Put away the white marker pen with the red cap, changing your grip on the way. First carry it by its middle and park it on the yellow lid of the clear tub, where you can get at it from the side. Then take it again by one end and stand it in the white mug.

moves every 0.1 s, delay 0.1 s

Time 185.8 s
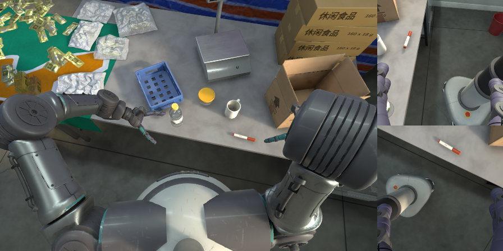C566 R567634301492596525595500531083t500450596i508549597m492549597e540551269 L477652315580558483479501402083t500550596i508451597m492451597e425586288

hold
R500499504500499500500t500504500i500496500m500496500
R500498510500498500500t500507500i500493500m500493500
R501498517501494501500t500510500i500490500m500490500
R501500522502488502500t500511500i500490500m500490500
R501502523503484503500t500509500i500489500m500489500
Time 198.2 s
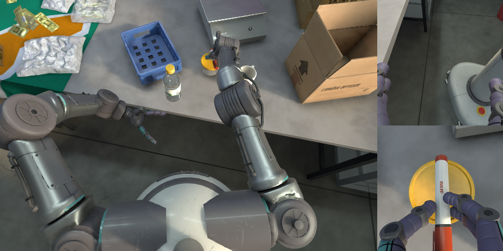C566 R524650383491584554599500516008t500491596i508508596m492513597e528600306 L477652315580558483479501402083t500550596i508451597m492451597e425586288

hold
Rm500497499
Ri500499500
hold
Rt500502500
hold
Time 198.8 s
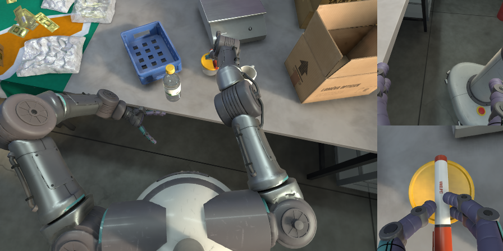C566 R524650383491584554599500516008t500491596i508508596m492512597e528600306 L477652315580558483479501402083t500550596i508451597m492451597e425586288

R500500500501499500500
R500502500503499501500
R500504500508499502500t500501499m500499499
R500507500513498503500m500499500
R500510499514497502500i500501500
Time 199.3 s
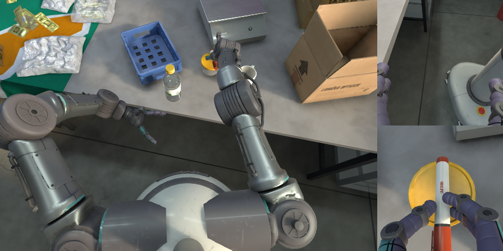C566 R524651384489580559599501517007t500491597i508508596m492512597e528598306 L477652315580558483479501402083t500550596i508451597m492451597e425586288

R500510499511498501500
R500507499506499500500m500499500
R500505499t500500501i500499500m500500499
R500503500501500500500t500499500i500499500
Rt500499500i500501500m500501500
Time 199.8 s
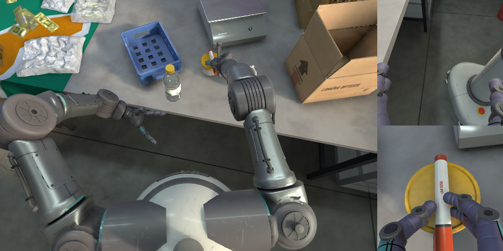C566 R524655383486570571598500520008t500491597i508508596m492513597e534595307 L477652315580558483479501402083t500550596i508451597m492451597e425586288

Rt500498500i500502500
Rt500494500i500506500m500505500
Rt500493500i500507500m500505500
Rm500503500
hold
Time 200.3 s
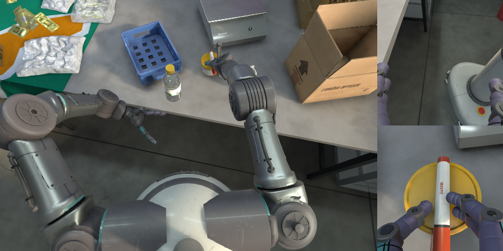C566 R524655384486569571598500520016t500486596i508512596m492516597e534595307 L477652315580558483479501402083t500550596i508451597m492451597e425586288

R501498498m500499500
R502494495502500501500m500498500
R502497490503501501500t500497500i500504500m500502500
R501496489506501501500t500495500i500506500m500504500e547497502
R500492490510501501500e549504500
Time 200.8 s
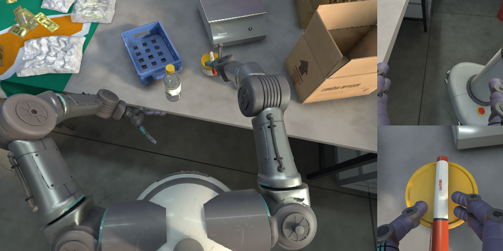C566 R524655381486567573598500519023t500482596i508517596m492517597e547592307 L477652315580558483479501402083t500550596i508451597m492451597e425586289

R501492489513502502500i500503500e542510498
R500496484515502502500e535515497
R501498482517502503500e528518497
R502501482518503503500
R501504483518503503500
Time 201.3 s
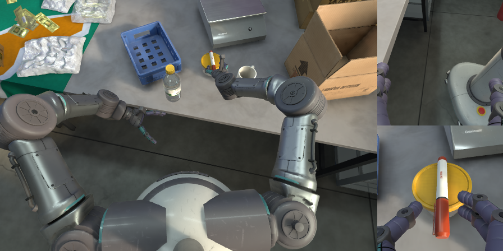C566 R525652373487545589599499515031t500478596i508521596m492521597e564600306 L477652315580558483479501402083t500550596i508451597m492451597e425586288

R501507484517502502500
R501509487514502502500
R501510492509501501500
R500508496504500501500
hold
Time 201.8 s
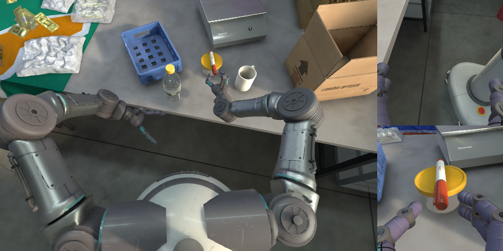C566 R526656367489522597599500511031t500478596i508521596m492521597e566609306 L477652315580558483479501402083t500550596i508451597m492451597e425586288

hold
hold
R500500502t500501500i500499500m500499500
R500501506
R499502510501501499500
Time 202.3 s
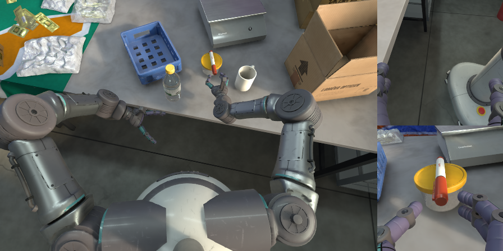C566 R526657368489521597599500511030t500479596i508520596m492520597e565609306 L477652315580558483479501402083t500550596i508451597m492451597e425586288

R498502513
R498502512
R499501510t500502500i500499500m500498500
R500501507t500506500i500495500m500495500
Rt500509500i500492500m500492500
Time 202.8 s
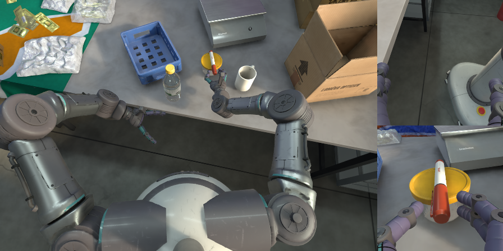C566 R525658373490521597599499511028t500480596i508519596m492519597e562611307 L477652315580558483479501402083t500550596i508451597m492451597e425586288

R500500501t500506500i500490500m500492500
Rt500506500i500496500m500495500
Rt500504500i500495500m500495500
Rt500505498i500498499m500497499
Rt500509496i500493498m500494498
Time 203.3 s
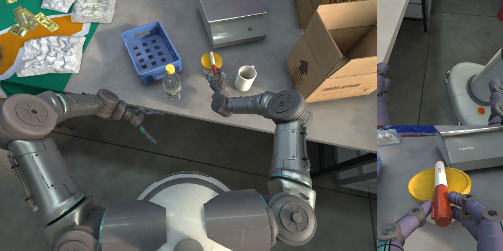C566 R525658374490521597599499511011t500489597i508511597m492510597e562611307 L477652315580558483479501402083t500550596i508451597m492451597e425586288

Rt500514493i500490496m500491496
R500499500t500512494i500489495
R500496500i500488495m500491497
R501492498t500511495
R504483495497501500500m500492497
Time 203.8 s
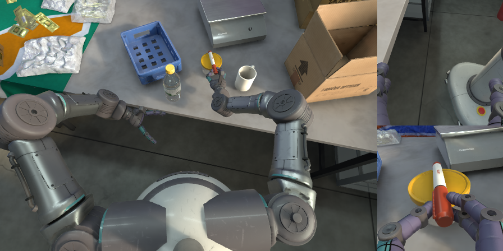C566 R525656374490521597599499511006t500491595i508511596m492508596e562610307 L477652315580558483479501402083t500550596i508451597m492451597e425586288

R508475491493501500500i500488495
R512470489488502500500
R513470488483503500500
R513472487481503499500
R514475487481503499500
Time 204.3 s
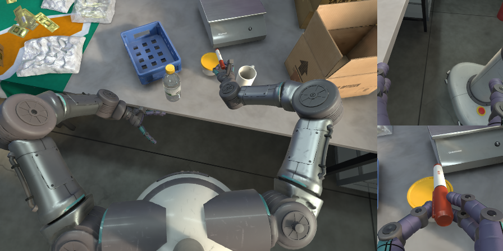C566 R531642368494544590600501506006t500491595i508511596m492507596e570591302 L477652315580558483479501402083t500550596i508451597m492451597e425586288

R515477489481503500500
R515479490481503500500
R515480490481503500500e498471485
R516482491481504500500e499478487
R516484492481504500500e500486490
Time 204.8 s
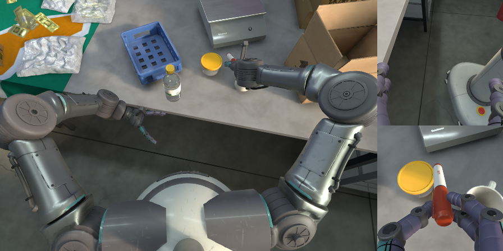C566 R540632362499572570600501500006t500491595i508511596m492507596e571575294 L477652315580558483479501402083t500550596i508451597m492451597e425586289

R515486493481503500500
R516488494480502499500
R516489494480502500500
R516492494481503500500
R516496494483503500500
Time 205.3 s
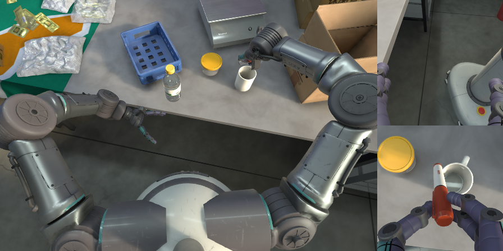C566 R548625359502591540600500494006t500491595i508511596m492507596e572575293 L477652315580558483479501402083t500550596i508451597m492451597e425586289

R513501493488501500500
R511504492494500500500
R507503495
R502501498
hold
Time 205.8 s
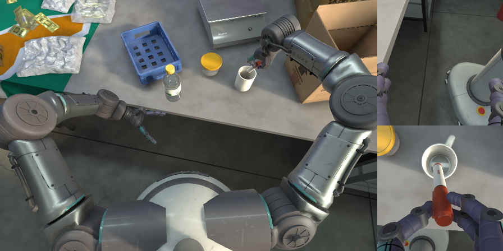C566 R553626356503595530600499493006t500491595i508511596m492507596e574577293 L477652315580558483479501402083t500550596i508451597m492451597e425586289

hold
R500504501499501499500
R500510503
R500518506500501498500t500510496i500487495
R499525508500501498500
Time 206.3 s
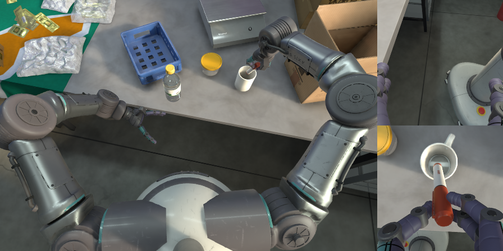C566 R553631357505596529600497492006t500491595i508511596m492507596e573579295 L477652315580558483479501402083t500550596i508451597m492451597e425586289

R499529509500501497500
R500530509
R501528508
R501523507t500510496i500489495m500495498
R501517505t500509496m500496498
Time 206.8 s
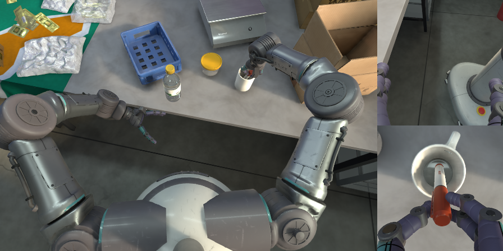C566 R553646362508596529599495491006t500491596i508510596m492507596e569586301 L477652315580558483479501402083t500550596i508451597m492451597e425586288

R501511503t500507498i500492497m500497499
R501506502t500502499i500497499m500499499
R500503501t500500499i500501500m500501500
R500501501t500500499
Rt500499500i500501500m500501500
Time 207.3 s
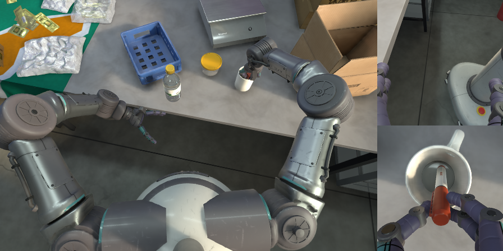C566 R553649363507595529599495491009t500489596i508511597m492508596e568589302 L477652315580558483479501402083t500550596i508451597m492451597e425586289

R500500500t500499500i500501500m500501500
Rt500497500i500503500m500503500
Rt500496500i500504500m500504500
Rm500505500
Ri500501500m500504501
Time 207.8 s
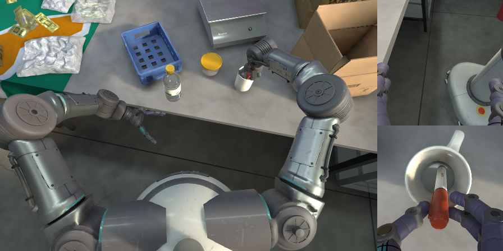C566 R553649363507595529599495491017t500485596i508515597m492512596e568589302 L477652315580558483479501402083t500550596i508451597m492451597e425586289

R500496498m500504501
R499490496t500499500
R498479491t500496500i500503500m500505500
R496467485t500493500i500507500m500507500
R495460480t500490500i500510500m500510500
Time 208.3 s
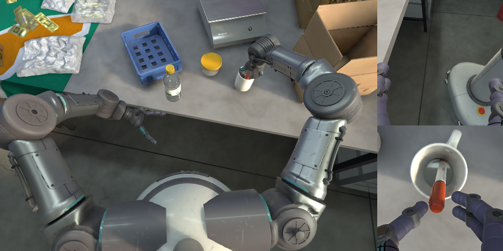C566 R553643360507595529599495491022t500483596i508516597m492516597e570586300 L477652315580558483479501402083t500550596i508451597m492451597e425586288

R494460476t500489500i500512500m500511500
R495467478t500488500i500512500m500512500
R496477484t500488500i500512500m500512500
R497487491t500488500i500512500m500513500
Rt500491500i500509500m500510500
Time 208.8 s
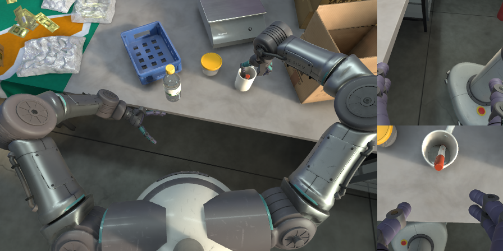C566 R550626350508595529599495491054t500466596i508532597m492532597e574574291 L477652315580558483479501402083t500550596i508451597m492451597e425586289

R500499499i500506500
hold
hold
hold
hold
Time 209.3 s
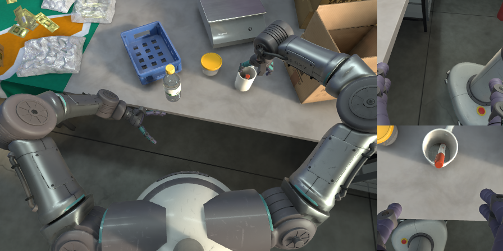C566 R550626350507595529599495491069t500459596i508540597m492540597e574574290 L477652315580558483479501402083t500550596i508451597m492451597e425586289

hold
hold
hold
hold
hold
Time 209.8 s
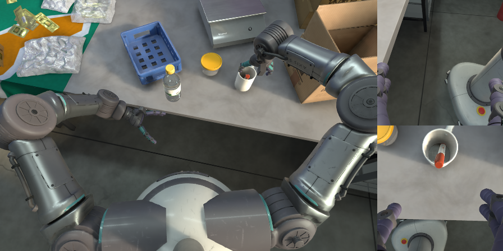C566 R550626350507595529599495491069t500459596i508540597m492540597e574574290 L477652315580558483479501402083t500550596i508451597m492451597e425586289

done
